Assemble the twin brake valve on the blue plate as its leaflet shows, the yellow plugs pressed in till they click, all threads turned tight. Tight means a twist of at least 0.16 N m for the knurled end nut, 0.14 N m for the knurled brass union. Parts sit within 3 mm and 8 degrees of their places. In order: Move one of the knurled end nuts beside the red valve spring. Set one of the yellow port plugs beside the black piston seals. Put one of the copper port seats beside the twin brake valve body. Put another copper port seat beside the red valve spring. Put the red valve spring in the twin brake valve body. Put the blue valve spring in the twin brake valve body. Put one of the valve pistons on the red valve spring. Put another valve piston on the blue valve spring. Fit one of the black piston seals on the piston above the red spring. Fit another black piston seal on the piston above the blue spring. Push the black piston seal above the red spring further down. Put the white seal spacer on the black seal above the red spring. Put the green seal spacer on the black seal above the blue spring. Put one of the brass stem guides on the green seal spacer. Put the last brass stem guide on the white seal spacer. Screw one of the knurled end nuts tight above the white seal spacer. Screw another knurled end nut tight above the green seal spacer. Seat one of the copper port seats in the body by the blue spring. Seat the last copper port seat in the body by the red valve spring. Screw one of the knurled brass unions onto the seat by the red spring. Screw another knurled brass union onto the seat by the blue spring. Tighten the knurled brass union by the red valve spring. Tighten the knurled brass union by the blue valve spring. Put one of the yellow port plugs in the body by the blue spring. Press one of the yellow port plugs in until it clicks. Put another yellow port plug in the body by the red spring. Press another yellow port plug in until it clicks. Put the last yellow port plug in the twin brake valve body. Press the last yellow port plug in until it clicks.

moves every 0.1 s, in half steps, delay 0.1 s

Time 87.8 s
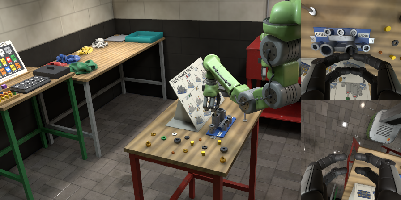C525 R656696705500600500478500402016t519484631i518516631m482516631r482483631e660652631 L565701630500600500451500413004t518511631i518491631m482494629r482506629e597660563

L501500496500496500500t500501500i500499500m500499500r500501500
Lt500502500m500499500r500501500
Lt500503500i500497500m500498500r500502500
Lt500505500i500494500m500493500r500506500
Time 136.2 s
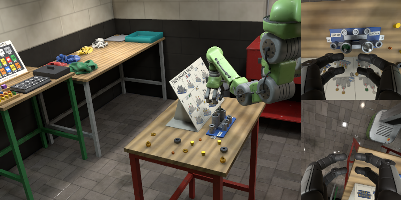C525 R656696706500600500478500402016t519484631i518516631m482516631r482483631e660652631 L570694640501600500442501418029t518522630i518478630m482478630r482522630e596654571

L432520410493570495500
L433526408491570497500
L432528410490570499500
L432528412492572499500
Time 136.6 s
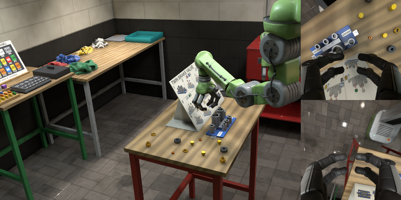C525 R656696705500600500478500402016t519484631i518516631m482516631r482483631e660652631 L556696622503600494410501456029t518522630i518478630m482477630r482522630e593652562

L426530421492576499500
L417532434489580500500
L406534460488582504500
L397534485490584505500
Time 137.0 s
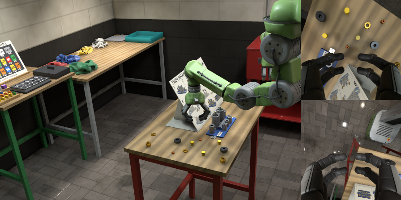C525 R656696705500600500478500402016t519484631i518516631m482516631r482483631e660652631 L539702606499599487401501511029t518522630i518478630m482477630r482522630e590651557

L396532512492582506500
L398528532493576508500e448482539
L400526543497572509500e447478541
L403526546497572509500
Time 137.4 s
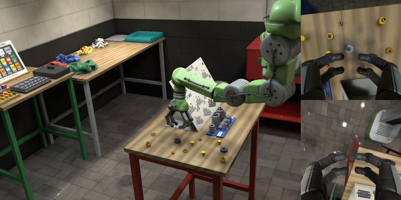C525 R656696705500600500478500402016t519484631i518516631m482516631r482483631e660652631 L517710607488598484424502565029t518522630i518478630m482477630r482522630e580648563

L403526546499572510500
L401524545500570511500
L409524540501564509500
L423522536501554509500
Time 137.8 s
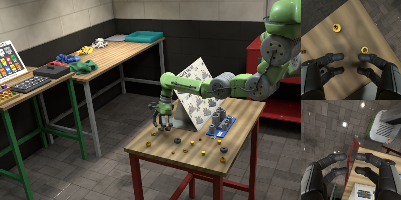C525 R656696705500600500478500402016t519484631i518516631m482516631r482483631e660652631 L495716617476597490466501594029t518522630i518478630m482477630r482522630e567643572

L446518526502538507500
L469514515502524505500
L489506507
hold
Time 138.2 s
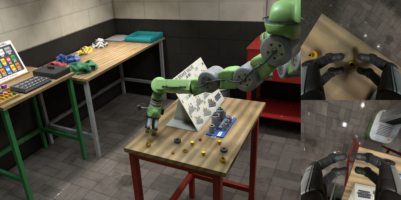C525 R656696705500600500478500402016t519484631i518516631m482516631r482483631e660652631 L483721623471596498496501600029t518522630i518478630m482477630r482522630e558637577

L500496500
L501498498502500501500
hold
hold
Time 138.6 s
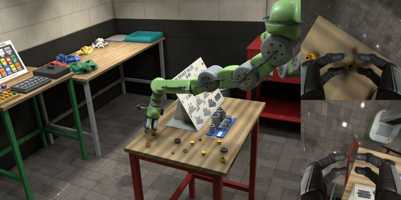C525 R656696705500600500478500402016t519484631i518516631m482516631r482483631e660652631 L482721623471596499497500600029t518522630i518478630m482477630r482522630e558637577

hold
hold
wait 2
L503498497
hold
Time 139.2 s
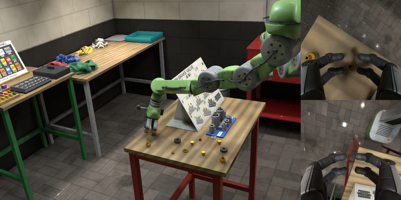C525 R656696705500600500478500402016t519484631i518516631m482516631r482483631e660652631 L482721623471596499497500600029t518522630i518478630m482477630r482522630e558637577

hold
L504512495
L504524495t500497500i500502500m500503500r500497500
L504524495t500495500i500505500m500505500r500495500
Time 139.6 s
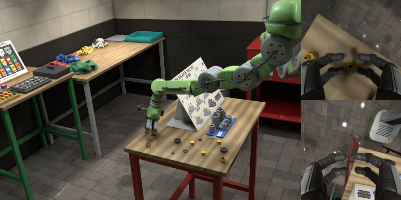C525 R656696705500600500478500402016t519484631i518516631m482516631r482483631e660652631 L483723623471596499497500600029t518522630i518478630m482477630r482522630e558638577

L501516498
L503508497t500497500i500505500m500505500r500495500
Lt500498500i500505500m500505500r500495500
Lt500498500m500500501r500501500
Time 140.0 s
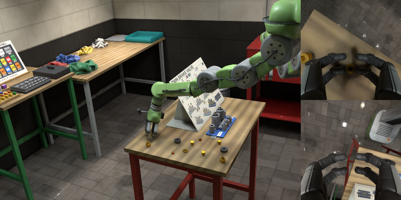C525 R656696705500600500478500402016t519484631i518516631m482516631r482483631e660652631 L483726623471596499497500600018t518517630i518483630m482482631r482518631e557638578

Lt500497500m500500499r500500499
Lt500501500m500502499r500498499
Lt500500499i500503499m500506498r500494498
Lt500499499i500504498m500507498r500493498
hold
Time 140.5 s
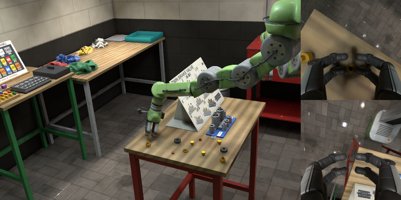C525 R656696705500600500478500402016t519484631i518516631m482516631r482483631e660652631 L483726623471596499497500600014t518516630i518487630m482482631r482518631e557638578

L501500496t500499499i500503498m500507497r500492497
Lt500499499
hold
hold
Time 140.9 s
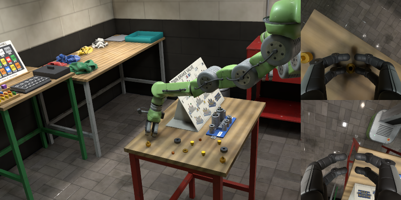C525 R656696705500600500478500402016t519484631i518516631m482516631r482483631e660652631 L483726623471596499497500600008t518514628i518491628m482482631r482518631e557638578

hold
L516488485500496500500
L533476467500490500500
L552468449499480502500m500508496
L568468433499474502500
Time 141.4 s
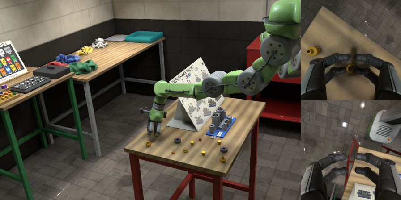C525 R656696706500600500478500402016t519484631i518516631m482516631r482483631e660652631 L487723619471596498492500600007t518514628i518491627m482482631r482518631e562642574

L579472426500470500500r500492496
L582474425500468500500
Re499502502 L585474433498464499500e569514448
L590472443499462497500
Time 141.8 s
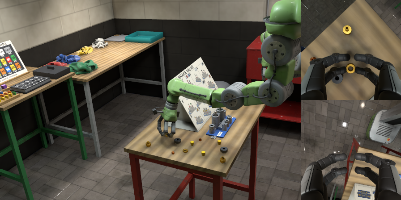C525 R657696705500600500478500402016t519484631i518516631m482516631r482483631e660652631 L504717603471595492470499595007t518514628i518491627m482482631r482518631e579651560

L596468468499458497500
L600466493499454497500
L598464522498452499500
L594464546498452499500
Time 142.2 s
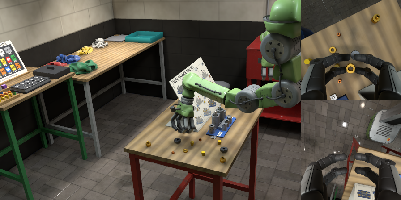C525 R656696705500600500478500402016t519484631i518516631m482516631r482483631e660653631 L524710598475595483442499581007t518514628i518491627m482482631r482518631e592652553

L589466561501454498500
L585466566501454498500
L585466566501454498500
L587464567501456498500
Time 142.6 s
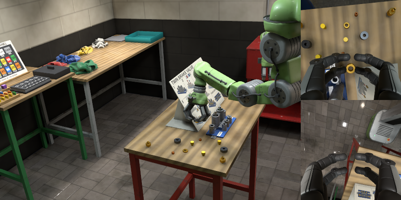C525 R656696705500600500478500402016t519484631i518516631m482516631r482483631e660653631 L543704611482595476418499557007t518514628i518491627m482482631r482518631e595649559

L587464567501456498500
L587466567501456498500
L585468566501456498500
L583470566501456498500
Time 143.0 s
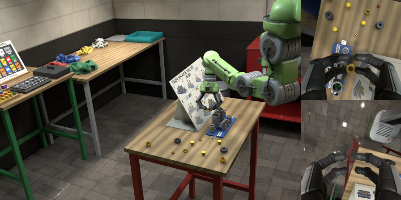C525 R656696705500600500478500402016t519484631i518516631m482516631r482483631e660653631 L562697625491595472404499528007t518514628i518491627m482482631r482518631e596643570

L575486557501460498500
L564504548501468498500
L539518529503480499500
L516520510503490499500
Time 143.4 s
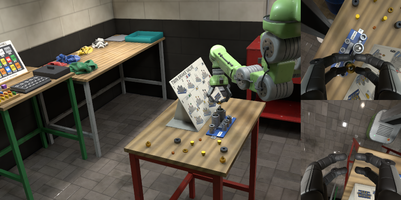C525 R656696706500600500478500402016t519484631i518516631m482516631r482483631e660653631 L577695637499595470400500502007t518514628i518491627m482482631r482518631e598640580

L505514498
L501506496
hold
hold
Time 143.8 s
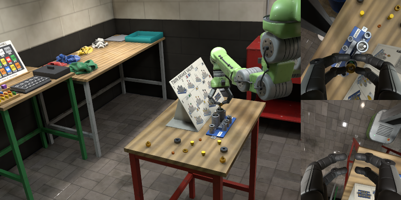C525 R656696705500600500478500402016t519484631i518516631m482516631r482483631e660653631 L578698637500595470400500499007t518514628i518491627m482482631r482518631e598643581

hold
hold
hold
hold
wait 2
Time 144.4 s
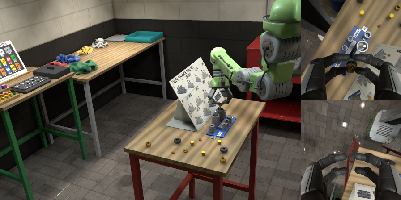C525 R656696705500600500478500402016t519484631i518516631m482516631r482483631e660653631 L578698637500596470400500499007t518514628i518491627m482482631r482518631e598643581

L499498497
hold
hold
hold
L501510498
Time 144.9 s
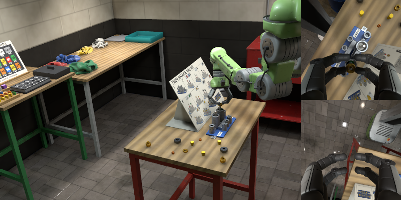C525 R656696705500600500478500402016t519484631i518516631m482516631r482483631e660653631 L577698637500596470400500499007t518514628i518491627m482482631r482518631e598643581

L501520498
L501526498
L501526498
L501522498
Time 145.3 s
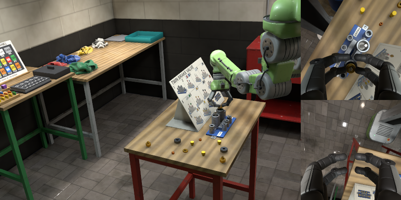C525 R656696705500600500478500402016t519484631i518516631m482516631r482483631e660653631 L577703638500595470400500499007t518514628i518491627m482482631r482518631e598646582

L501512498
L501504496502498501500t500502501i500497501m500505497r500495497
L501500496500496500500t500506502i500491503m500500499r500500499
L501498496500496500500t500507502i500488503m500496500r500504500
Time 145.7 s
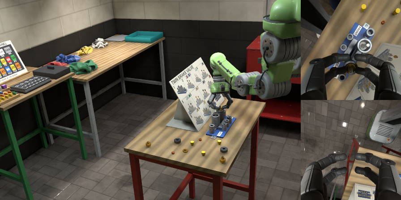C525 R656696705500600500478500402016t519484631i518516631m482516631r482483631e660653631 L577706638500596471400500498010t518515629i518489628m482482631r482518631e598648582

Lt500506501
Lm500496500r500504500
Lm500498500
L501496498
L501474498t500501500i500498500m500499500r500501500
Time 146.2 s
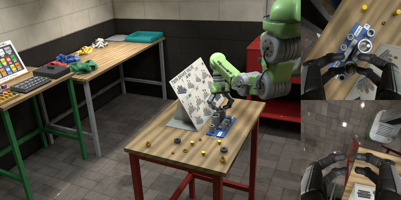C525 R656696705500600500478500402016t519484631i518516631m482516631r482483631e660653631 L577706638501596470400500497028t518522630i518479631m482478631r482522631e598648582

L498450493502496501500
L486438480502486501500i500499500
L468442463504472501500
L448472443506456500500
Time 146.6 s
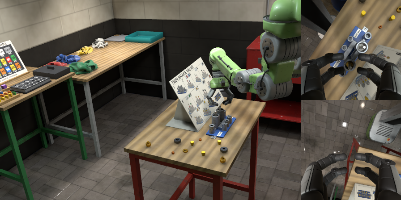C525 R656696706500600500478500402016t519484631i518516631m482516631r482483631e660653631 L576697636502596472400500492030t518523630i518477631m482477631r482523631e597643580

L434506428508444501500
L430528422509440503500
L430538422509438505500
L432540423508438507500
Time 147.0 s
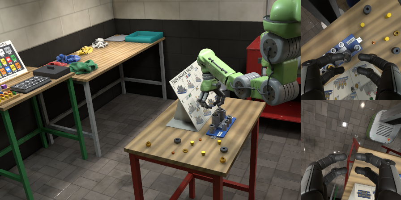C525 R656696705500600500478500402016t519484631i518516631m482516631r482483631e660653631 L563696623510598481410500456030t518523630i518477631m482477631r482523631e593647568

L431540425507438509500
L431540425506440508500
L431540425506440508500
L431538425505438510500
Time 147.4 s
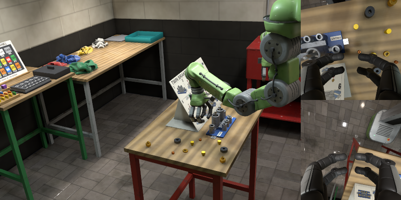C525 R656696705500600500478500402016t519484631i518516631m482516631r482483631e660653631 L548705608512599492440500420030t518523630i518477631m482477631r482523631e591660556

L433538425502438511500
L433538425502440511500
L435540426502440511500
L441538434500446511500
